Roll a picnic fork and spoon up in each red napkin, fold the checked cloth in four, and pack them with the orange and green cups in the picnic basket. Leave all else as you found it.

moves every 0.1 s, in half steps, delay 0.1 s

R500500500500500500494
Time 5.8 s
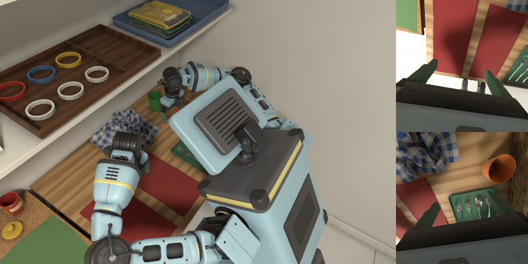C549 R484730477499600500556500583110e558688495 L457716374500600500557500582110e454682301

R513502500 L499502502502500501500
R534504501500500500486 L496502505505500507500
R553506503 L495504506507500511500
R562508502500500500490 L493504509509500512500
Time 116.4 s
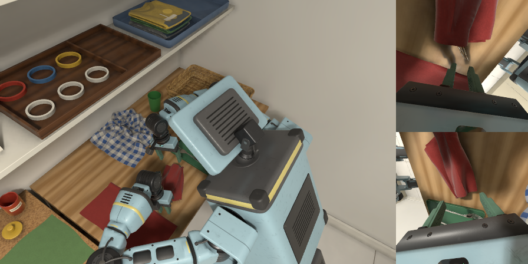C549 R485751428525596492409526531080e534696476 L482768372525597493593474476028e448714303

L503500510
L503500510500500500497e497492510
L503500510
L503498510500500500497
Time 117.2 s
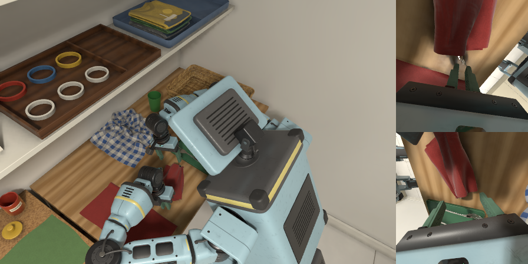C549 R485751428525596492409526531080e534696476 L483767377525597493593474476016e446713308

L503500510
L503500510500498500497
L503500510
L503500510500500500497
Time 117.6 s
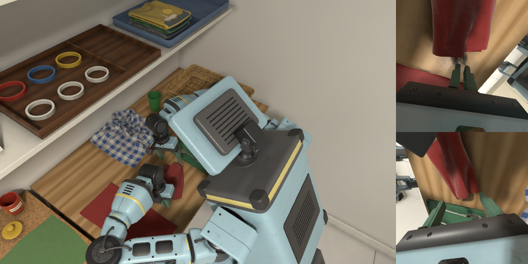C549 R485751428525596492409526531080e534696476 L484767379525597493594474476009e446713311

hold
L499500502500500500497
hold
hold
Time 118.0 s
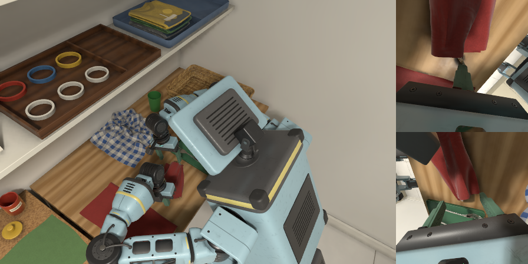C549 R485751428525596492409526531080e534696476 L484767381525597493594474476000e446713312

R504510498500496500500
R508520496500494500500
R512528494500494500500
R513530493500492500500e500508503
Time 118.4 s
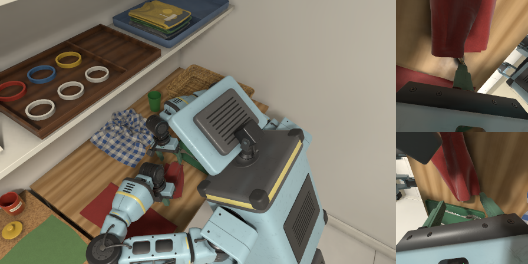C549 R486753427525596493408526529080e534697476 L484767381525597493594474476000e446713312

R515532491500492500500
R515530491499492502500
R513528493499494502500
R512522494500494500500
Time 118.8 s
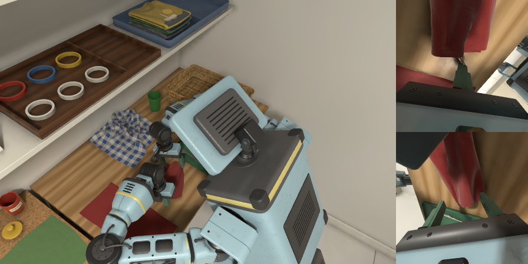C549 R489760425525597494406526523080e534700477 L484767381525597493594474476000e446713312

R507514498
hold
hold
hold
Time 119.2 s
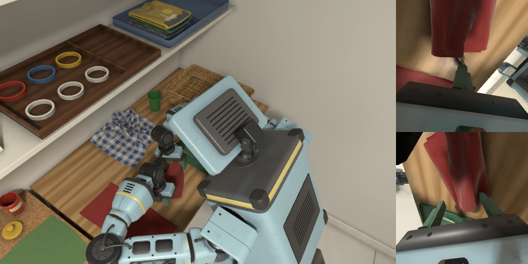C549 R490763425525597495406526520080e534702478 L484767381525597493594474476000e446713312

R500500500
R500504500
R500508500
R500508500
R500508500
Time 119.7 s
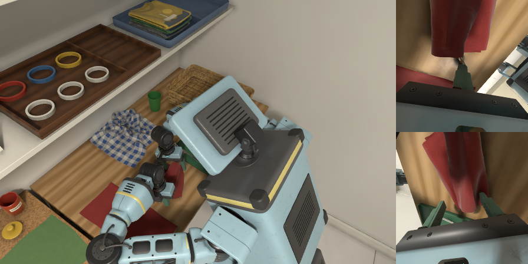C549 R490764425525597495406526520080e534702478 L484767381525597493594474476000e446713312

R500508500
R500508500
R500508500
R500508500500502500500
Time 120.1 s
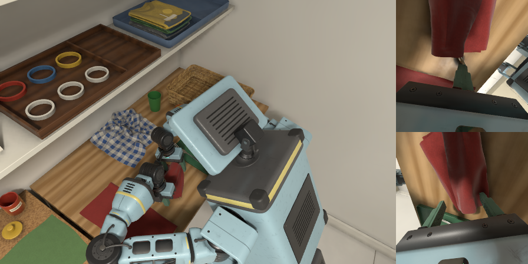C549 R490766425525597495406526520080e534703478 L484767381525597493594474476000e446713312

R500508500
R500500500500500500500
hold
hold
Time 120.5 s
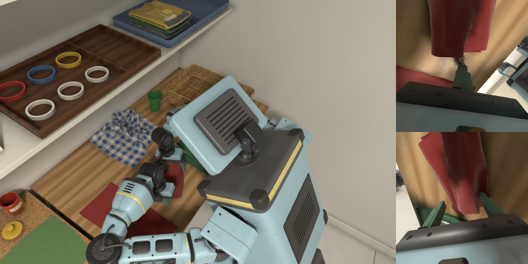C549 R490766425525597494406526521080e534704478 L484767381525597493594474476000e446713312

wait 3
L500500503
L501500506
L502500507
L504500508
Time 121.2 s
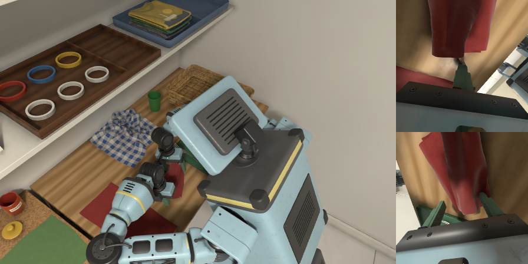C549 R490766425525597494406526521080e534703478 L484767381525597493594474476000e446713313

L501500508
L501500508
L502500507
L502500507
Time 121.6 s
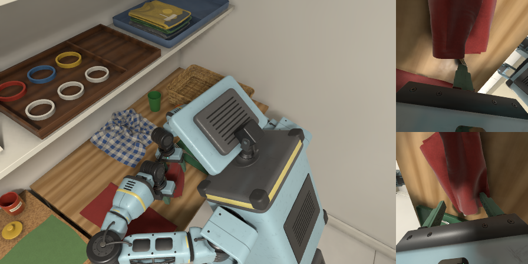C549 R490766425525597494406526521080e534703478 L484767383525597493594474476000e445713315

L502500507
L502500507
hold
L499500502
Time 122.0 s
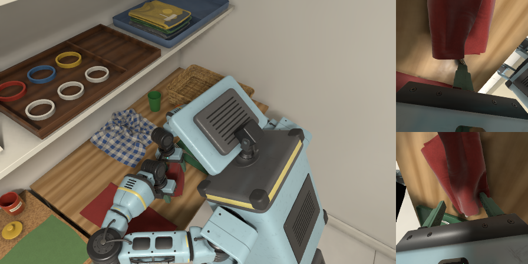C549 R490766425525597494406526521080e534703478 L485767384525597493594474476000e445713316

hold
hold
hold
hold
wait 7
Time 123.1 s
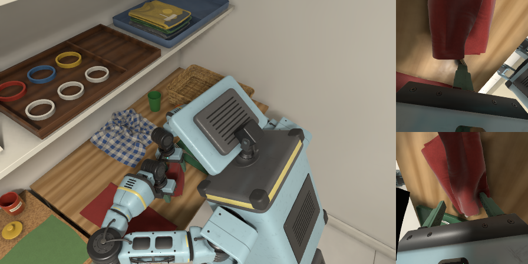C549 R490766425525597494406526521080e534703478 L485767385525597493594474476000e445713316

hold
R500496500 L498488499500500500510
R500492500 L498476496500500500513
R500490500 L500472497
R499492502500500500503 L500470497501498498509
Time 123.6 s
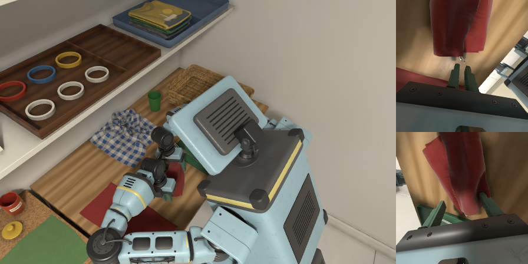C549 R490765425525597494406526521080e534703478 L485764384525597493594474476013e445712316

R499492502 L500472497
R497492500 L499476502500498500516
R495494503 L496478512
R492496507 L492482524500498500519
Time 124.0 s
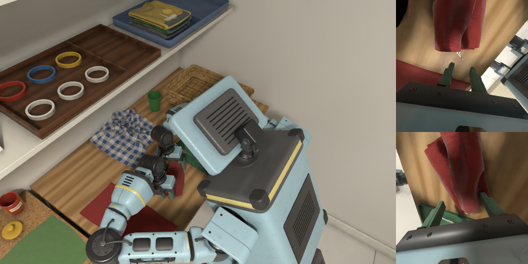C549 R490763425525597494406526521083e534702478 L484758384526597494594474478038e446709315

R491496508 L487486533
R490496510500500500503 L485490539500498500513e500488536
R490498510 L486496537
R491502508 L487500533502500501506
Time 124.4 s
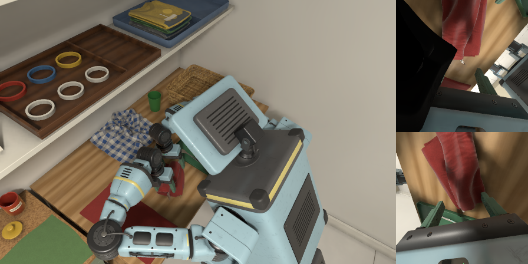C549 R488762427525597494406526521086e534702478 L481755392526596494594474479065e445707321

R492506507 L487508526
R495506506 L489510524500500500505
R496506505 L490512523
R496506505 L492512519
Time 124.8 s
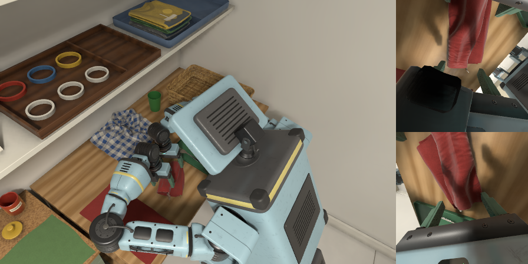C549 R486764428525597494406526521086e534703477 L479757397526596494594474479076e445708326

L497508510
R499500502
L500500500
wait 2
R498502499 L500506500500498500500
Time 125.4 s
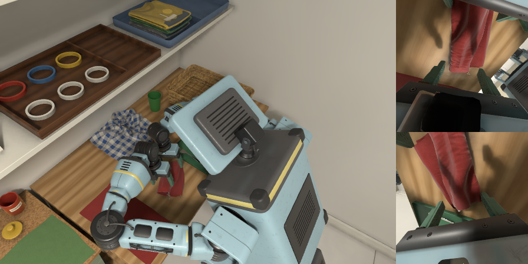C549 R486764429525597494406526521086e534703477 L478758399526597495594474479076e445709328

R497504500500498500500 L502514501
R497506500 L503520500500498500500
R497506500500498500500 L503522500500496500500
R497508500500496500500 L503522500
